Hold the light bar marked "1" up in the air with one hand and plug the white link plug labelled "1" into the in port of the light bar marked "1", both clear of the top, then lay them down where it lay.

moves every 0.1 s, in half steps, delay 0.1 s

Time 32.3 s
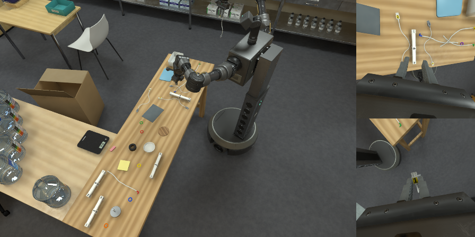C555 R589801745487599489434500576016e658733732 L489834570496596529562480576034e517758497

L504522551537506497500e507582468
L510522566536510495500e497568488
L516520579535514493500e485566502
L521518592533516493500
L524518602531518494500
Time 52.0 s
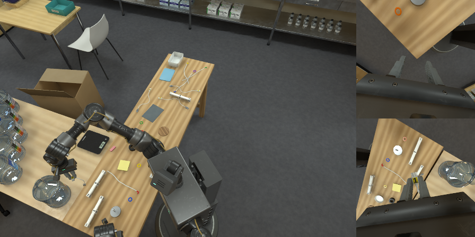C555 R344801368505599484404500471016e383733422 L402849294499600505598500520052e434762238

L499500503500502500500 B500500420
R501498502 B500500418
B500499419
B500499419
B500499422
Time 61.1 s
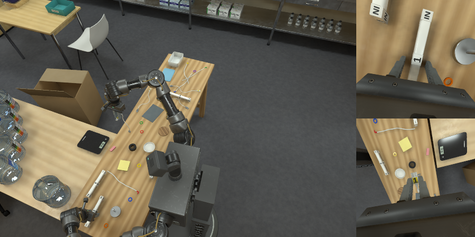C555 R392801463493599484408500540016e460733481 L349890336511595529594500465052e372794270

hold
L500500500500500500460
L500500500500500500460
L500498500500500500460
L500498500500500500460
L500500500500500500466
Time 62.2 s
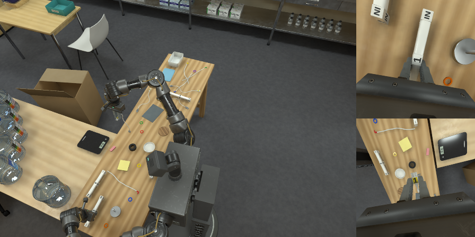C555 R392801463493599484408500540016e460733481 L349888336511595529594500466022e372794270

L502448499
L502456499
L502468499
L500484500
L500494500
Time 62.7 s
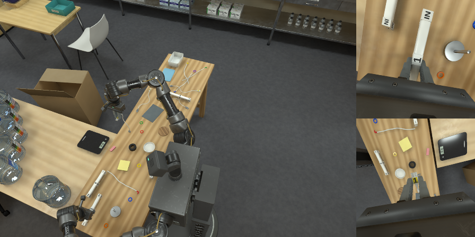C555 R392801463493599484408500540016e460733481 L349877336511595529594500465022e373788268

hold
hold
R496502486 L502478503
R492504470 L504452507500498500500
R489504453500498500500 L506424510
R484502437500496500500 L511406515500498500500
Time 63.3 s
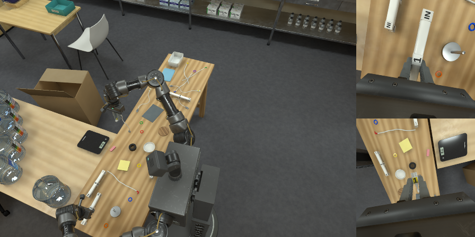C555 R391802460493599485408500540016e459733480 L350873337510595529594500466022e373785267

R481502428500496500500 L515394521500496500500e509432504
R480502421500496500500 L517394525499496498500
R479500420498494501500 L520394526499496498500
R479500420498494501500 L520394530
R479500420500494500500 L521394532500498500500
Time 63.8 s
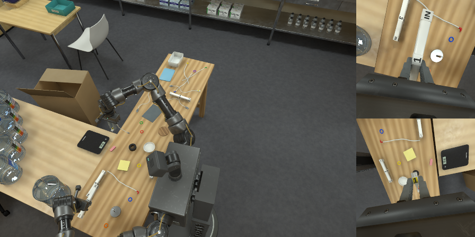C555 R386802442494599485407500536016e451732473 L353846342509595529595500469022e376769268

R478500418500496500500 L523394535500496500500
R478500418498496501500 L526398536e519432528
R477498421498496501500 L526400536499496498500e528420532
R477498421500494500500 L527402538e531422533
R480500421500494500500 L526412536500496500500e528438532
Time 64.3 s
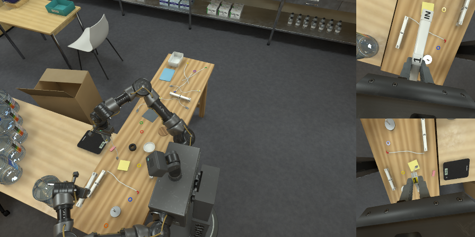C555 R380803420495599484405500532016e440731462 L359819351508595529596500472022e380751275

R479500420 L519432528e524450525
R479500420498496501500 L513452518e523458519
R479500429500494500500 L505478509e515476510
R483500438 L501492502
R487500454
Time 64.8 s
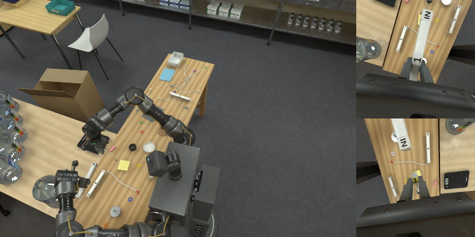C555 R375803400496599484404500528016e432731447 L364803358508595529597500474022e387739281

R492500470
R496498486
hold
hold
R500500500
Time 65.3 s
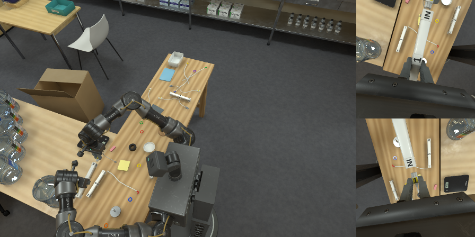C555 R373803393496599484404500527016e429731440 L363803358508595529597500474022e387739281

hold
hold
hold
hold
hold
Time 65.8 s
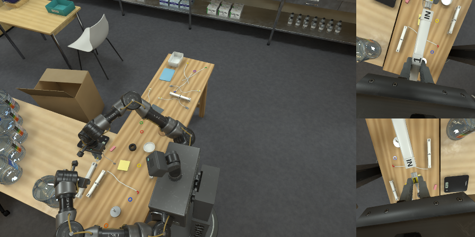C555 R373803393496599484404500527016e429731440 L363803358508595529597500474022e387739281

hold
hold
hold
hold
R499500494498498501500
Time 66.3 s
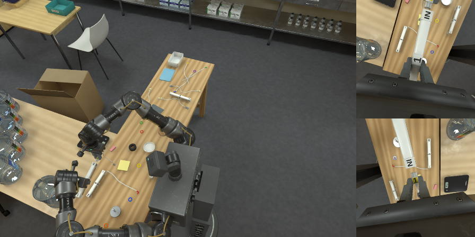C555 R373803393496599484404500527016e429731440 L363803358508595529597500474022e387739281

R497500488498496501500
R498500485
R496500486
R497498488
R498498489
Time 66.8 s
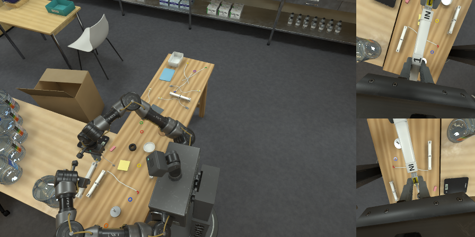C555 R372803390496598483403500525016e428732439 L363803358508595529597500474022e387739281

R497500488
R497500483
R495500480
R495498475498498501500
R495498475
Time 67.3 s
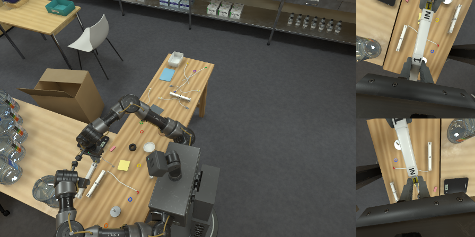C555 R371803387496599484403500526016e427732435 L363803357508596528597500474022e387738281

R495498475
R496498481
hold
hold
hold
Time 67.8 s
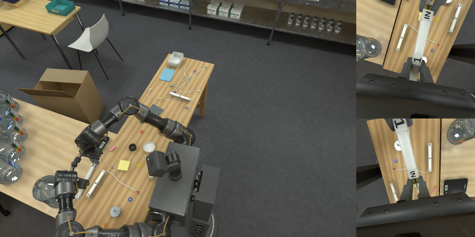C555 R371803385496599485403500526016e427732432 L363803356508596528597500474022e387738280

hold
hold
hold
hold
hold
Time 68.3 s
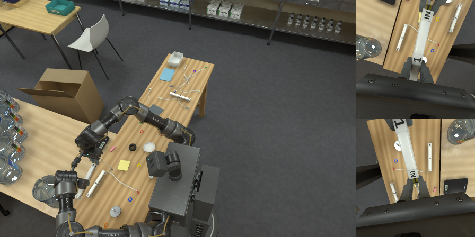C555 R371803385496599485403500526016e427732432 L363803356508596527597500474022e387738280

hold
hold
hold
hold
L506500515
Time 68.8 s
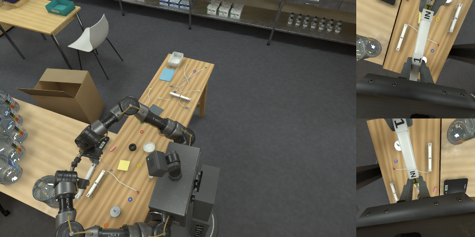C555 R371803385496599485403500526016e427732432 L363803356508596527597500474022e387738280

hold
hold
R499498491
R502498499
R504498507
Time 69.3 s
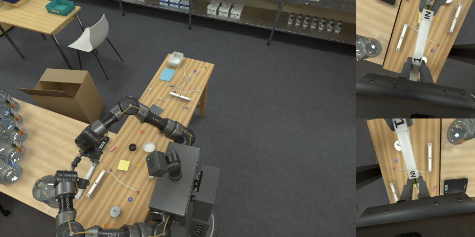C555 R371803385496599485403500526016e427732433 L363803356508596528597500475022e387738280

R505498513
R503500510
R503500505
hold
hold
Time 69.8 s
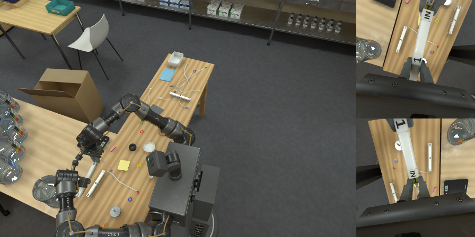C555 R371803387496598483403500525016e428732437 L364803358508595529597500474022e387739281

hold
hold
R499500503500500500534
R499500498
hold
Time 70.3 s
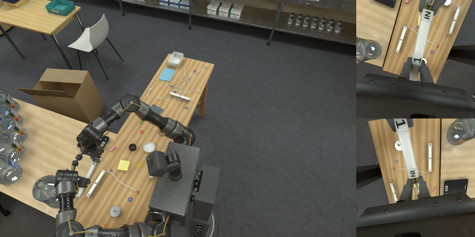C555 R371803387495598482403500525024e427732437 L364803358508595529597500474022e387739281

R502496499
R502480503
R503460510
R508440526
R513432546 L504498500
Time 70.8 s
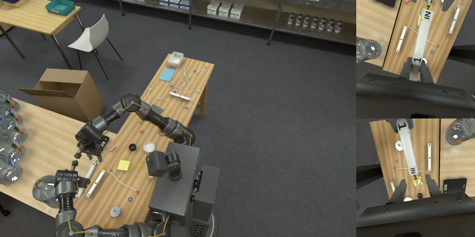C555 R372797388496598483403500525050e429730436 L363803358508595529597500474022e387739281

R521444571 L522498499
R525464587 L544500496
R526482593 L569504495500502500500
R523488588 L587514491500504500500
R518492566 L593534490499506498500
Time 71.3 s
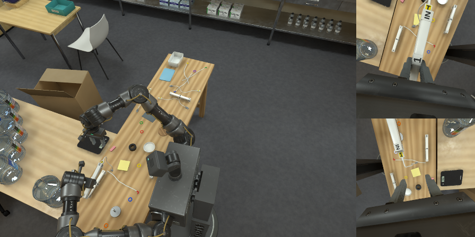C555 R377786409495598482403500525050e439723445 L374804357508596529596500473022e387739277

R513496543 L585556488e489524481
R507498519 L555578491501504497500e479536491
L528598493502504499500e471550498
L503604494502504499500
L485602490500504500500
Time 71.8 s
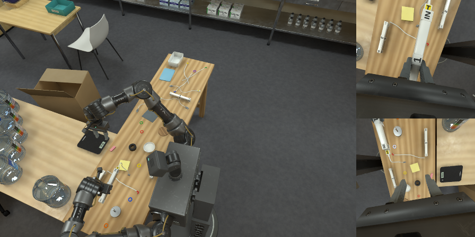C555 R379785417495598483403500525050e444722451 L389823355509595528595500470022e383747273

L469598486500504500500
L456592479500504500500
L444586470
L435576468500502500500e490550478
L430574467e492544479
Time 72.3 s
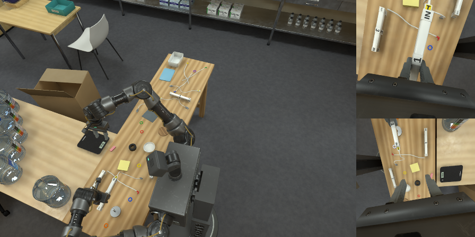C555 R379786417495598483403500525050e443722451 L379848350511595528594499466022e376765271

L430572467e494542485
L430574467
L428574468
L430572467
L434572469
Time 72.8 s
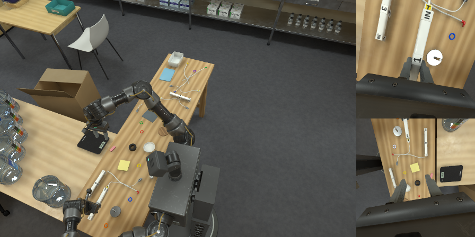C555 R379785417495598483403500525050e444722451 L362865342511595528594499466022e374777268

L446578474
L459580482
L479566491
L492548498
L498530501
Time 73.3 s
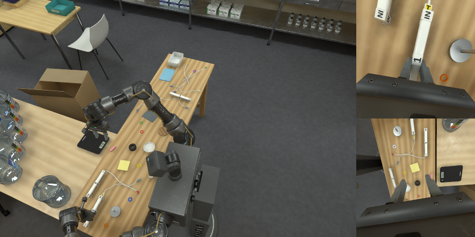C555 R379786417496598483403500525050e444722451 L349886336511595528594499466022e372790270

L500516500
L502508499e499498503
L500502500
hold
hold
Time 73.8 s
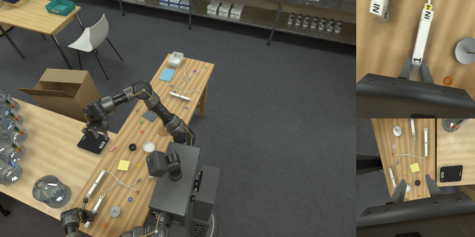C555 R379785416495598483403500525050e443722451 L349890336511595528594499466022e372792271

hold
hold
L500500500498500501530
hold
hold
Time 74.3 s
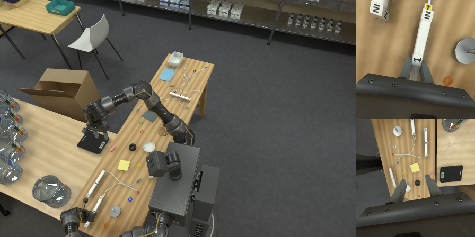C555 R379786416496598483403500525050e443722451 L349890336511595528594500466022e372792271

L501500502500500500500
hold
hold
L501496497
L499480494
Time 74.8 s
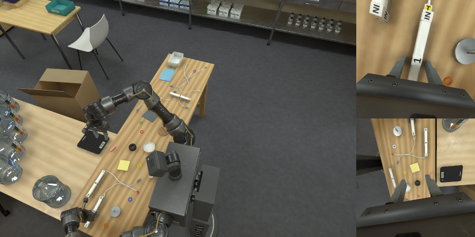C555 R379786417496598483403500525050e443722451 L349890336511595528594500466052e372792271

L496458489
L493432483
L492412482
L493404481
L495412484
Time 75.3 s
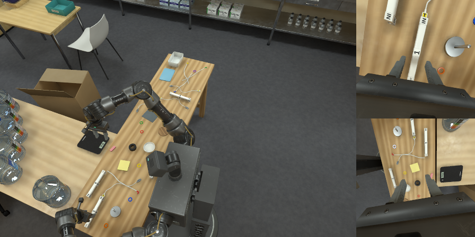C555 R379786417496598483403500525050e443722451 L348874332510595528594500466052e373784266

L497432490e510452490
L497452495
L498476497
hold
hold
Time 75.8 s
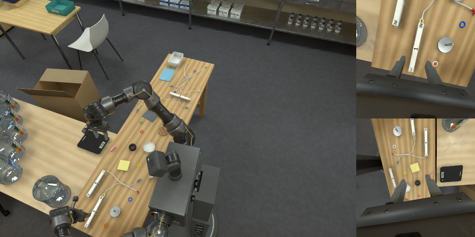C555 R379786417496598483403500525050e443722451 L347860330510595528594500466052e376774263

hold
hold
hold
hold
hold
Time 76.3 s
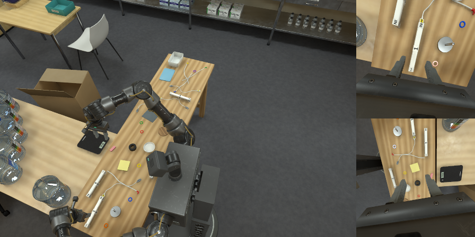C555 R379786417496598483403500525050e443722451 L347861330511595528594500466052e376774263

hold
hold
hold
hold
hold
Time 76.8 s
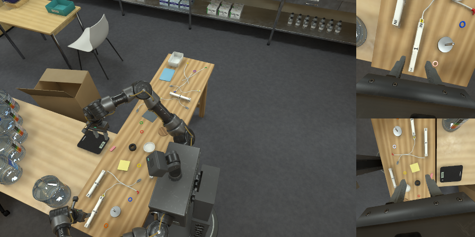C555 R379786417496598483403500525050e443722451 L347861330511595528594500466052e376774263

done
